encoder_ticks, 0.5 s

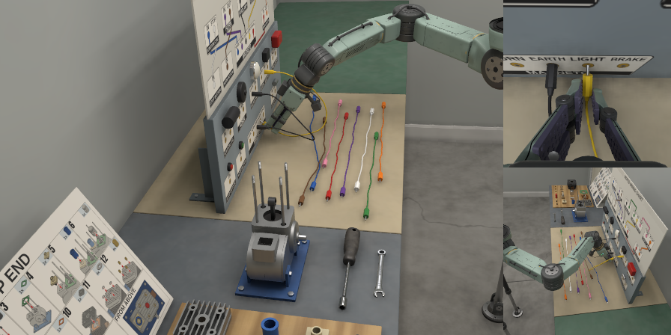R joints 49 96 -92 105 65 -69 62, 858 25 44, 56 -1 -83, -1 -100 0, 12. Torso joints 610. Base. Camera 513 1501 812, 24 -82 -52, -97 -23 -8
2609,3135,1007,3237,2792,1262,2749,12,610,0,0,2048

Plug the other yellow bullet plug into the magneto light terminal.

2646,3138,1004,3303,2706,1299,2801,0,610,0,0,2048
